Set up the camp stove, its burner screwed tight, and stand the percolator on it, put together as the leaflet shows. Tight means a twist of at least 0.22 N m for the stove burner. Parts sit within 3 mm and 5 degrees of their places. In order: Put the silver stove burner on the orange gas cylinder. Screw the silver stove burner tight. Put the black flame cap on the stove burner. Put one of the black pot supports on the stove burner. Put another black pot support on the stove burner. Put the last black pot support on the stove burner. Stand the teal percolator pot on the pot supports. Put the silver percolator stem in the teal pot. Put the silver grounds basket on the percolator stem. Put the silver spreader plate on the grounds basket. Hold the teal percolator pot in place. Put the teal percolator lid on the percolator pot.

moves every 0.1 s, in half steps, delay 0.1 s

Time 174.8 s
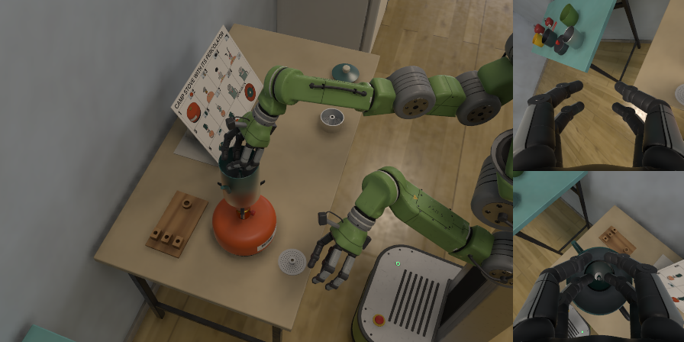C556 R479742425450584477458500591016t519484647i518516646m482516646r482484647e586706447 L530761356448567448491557582045t519531646i518470646m482470647r482530647e630740355

R540452553503512502500
R561472579506518502500m500501500r500499500
R571480594508522503500
R573482598508522503500t500499500i500501500
R573484598508522503500m500501500r500499500
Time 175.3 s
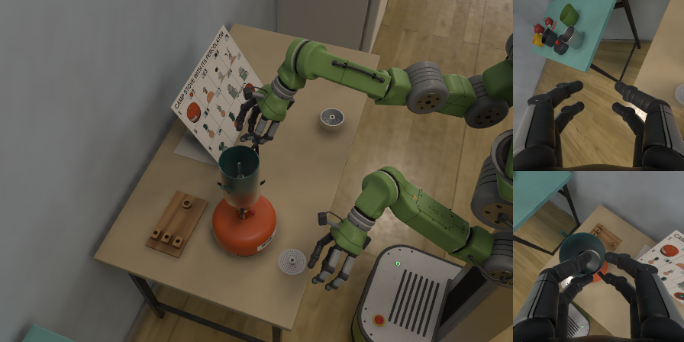C556 R492730443445583488472495596018t519483647i518517646m482517646r482483647e600709453 L531761356448567448491557582045t519531646i518470646m482470647r482530647e630740355

R573488596506522505500m500501500r500499500
R572496597506524505500
R573506598505524504500t500499500i500501500m500501500r500499500
R573520598503524502500m500501500r500499500
R570534596502524501500t500499500i500502500m500502500r500499500
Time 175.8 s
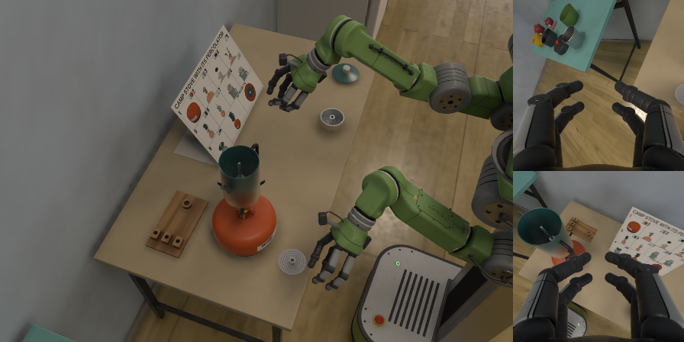C556 R511729469440580504492489599020t519482647i518518646m482518646r482482647e617718459 L531761356448567448491557582045t519531646i518470646m482470647r482530647e630740355

R567550591500522500500t500499500m500501500r500499500
R563562586498522499500t500499500m500501500r500499500
R558574579496522495500m500501500r500499500
R556584572496522495500t500499500i500501500r500499500
R550592566494520495500r500499500
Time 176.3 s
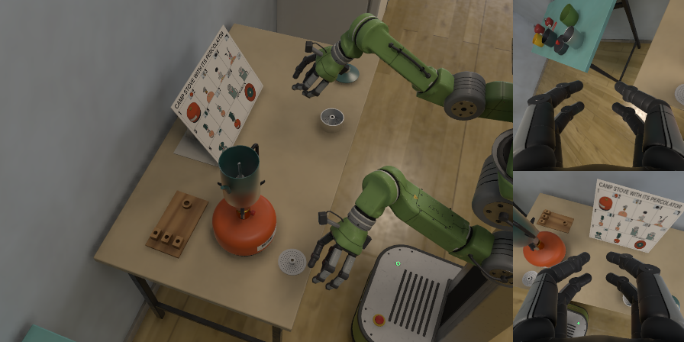C556 R527745492442580514512491599023t519481647i518519646m482519647r482481647e631729462 L531761356448567448491557582045t519531646i518470646m482470647r482530647e630740355

R547598561494520495500t500499500i500501500m500501500r500499500
R542598560495520494500r500499500
R544600558495520494500t500499500i500501500m500501500r500499500
R544600558494518495500r500499500
R544598558494518495500t500499500i500501500m500501500r500499500
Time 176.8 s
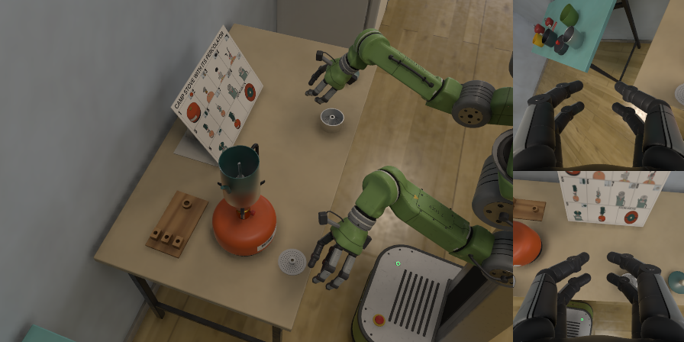C556 R539772509450584519530496595025t519479647i518521646m482521647r482479647e638737462 L531761356448567448491557582045t519531646i518470646m482470647r482530647e630740355

R544598558496520495500r500499500
R544598558496520495500t500499500i500501500m500501500r500499500
R544598558496520495500m500501500r500499500
R544596558497520498500t500499500i500501500m500501500r500499500
R542592554497520498500m500501500
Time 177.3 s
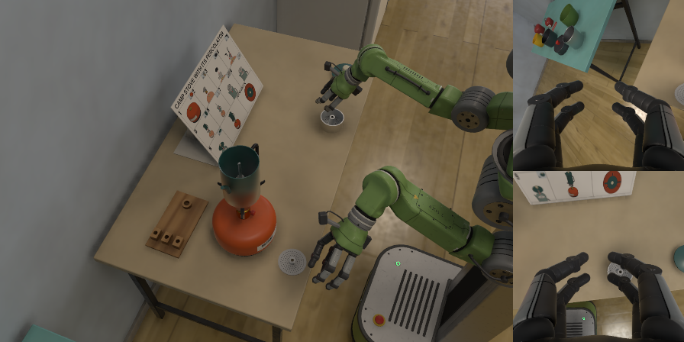C556 R551798525457588522546500589028t519478647i518522646m482522647r482478647e639744465 L531761356447567448491557582045t519531646i518470646m482470647r482530647e630740355

R537582551498518496500
R528562536500512497500
R519542525501508498500
R514528515500506500500
R510518513500506500500
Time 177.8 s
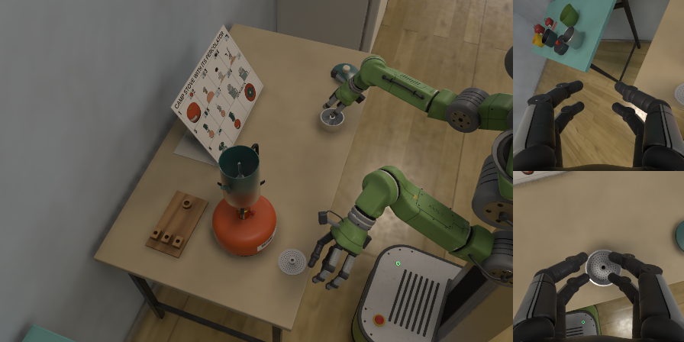C556 R558816535462589525556500583029t519478647i518522646m482523647r482478647e638747468 L531761356447567448491557582045t519531646i518470646m482470647r482530647e630740355

R506510505
hold
hold
R501498498
hold
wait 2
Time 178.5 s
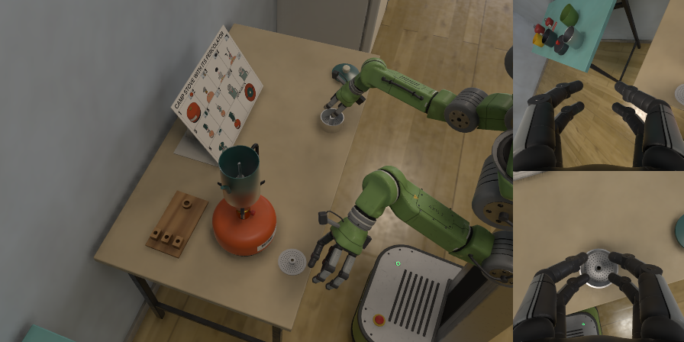C556 R559818536463589526558500582029t519478647i518522646m482523647r482478647e638748468 L531761356448567448491557582045t519531646i518470646m482470647r482530647e630740355

R500498497
hold
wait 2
R498524503
R492550507m500499500
R490556510
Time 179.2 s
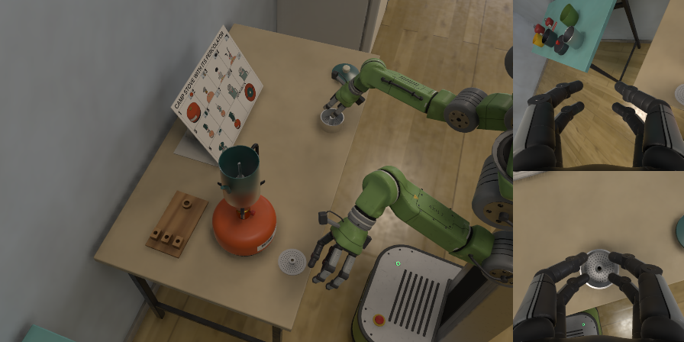C556 R559822537463589526558501582029t519478647i518522646m482523647r482478647e636749470 L531761356447567448491557582045t519531646i518470646m482470647r482530647e630740355

R490546507t500504500i500498500m500497500r500503500
R495528504t500509500i500492500m500492500r500509500
R500510500t500502499i500498499m500498499r500503499
Rt500505498i500492498m500492497r500509497
Rt500505500i500497500m500496500r500504500
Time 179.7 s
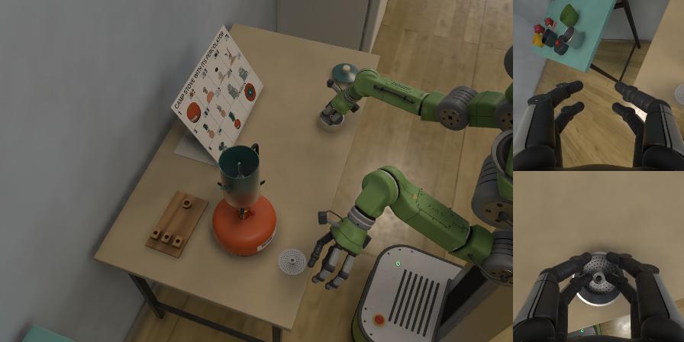C556 R557831538463589526558501582019t519483646i518518646m482517646r482483646e634750472 L531761356448567448491557582045t519531646i518470646m482470647r482530647e630740355

Rt500503501m500497501r500500501
R500500500t500503501i500498501m500503501r500498501
Rt499500500i500499501m500499500r500501500
Rt500504499i500496499m500494498r500507498
Rt500507497i500491496m500487496r500513495
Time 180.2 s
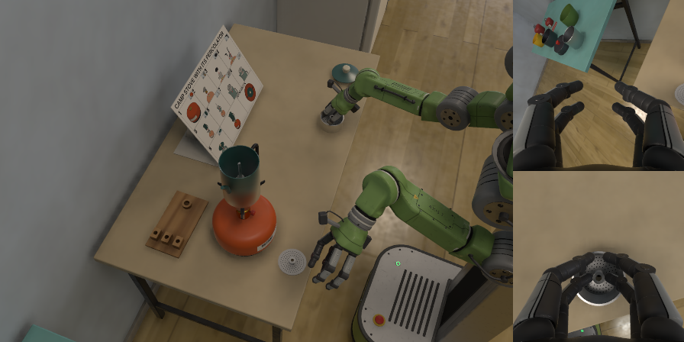C556 R557831538463589526558500582010t518488647i518514647m482517647r482483647e634751472 L531761356448567448491557582045t519531646i518470646m482470647r482530647e630740355

Rt500509496i500488494m500485494r500516494
R501500498i500491496r500515494
Ri500495498
Rt500497501i500504502m500495498r500505498
hold
hold
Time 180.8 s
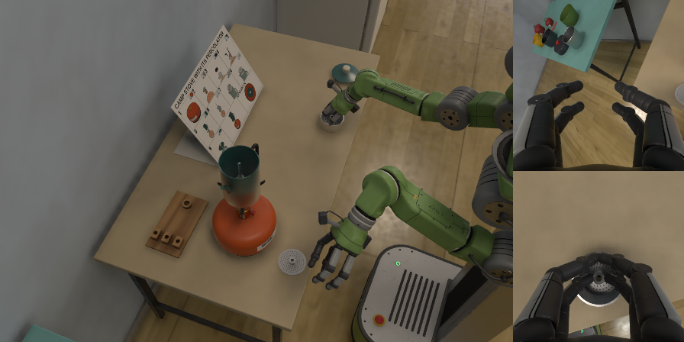C556 R557831538463589526558500582000t518493644i518508644m482515646r482485646e634751472 L531761356448567448491557582045t519531646i518470646m482470647r482530647e630740355

R501476498t500502499i500497498m500489496r500511496
R498454496t500506498i500492497m500486495r500515495
R483438482500496500500t500505498
R469434464500492500500i500495498m500486495
R452426448500488500500t500497501i500504501m500495498r500505498
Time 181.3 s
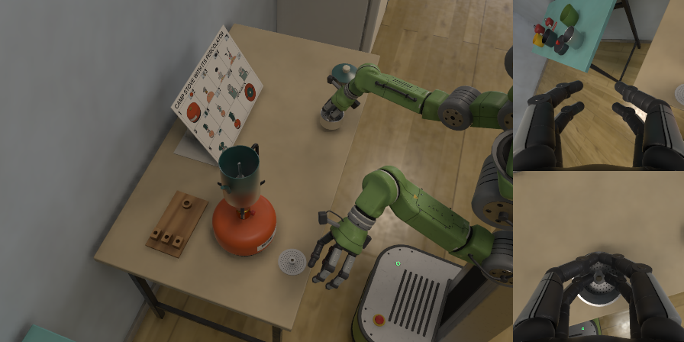C556 R555823537463589526557500582000t518494644i518507643m482515646r482486647e635749471 L531761356448567448491557582045t519531646i518470646m482470647r482530647e630740355

R440422437500486500500
R434418435500486500500
R435418433500484500500t500502499i500497499m500489496r500510496
R434418432498484499500t500506498i500492497m500485495r500514494
R435418430498484499500t500505498
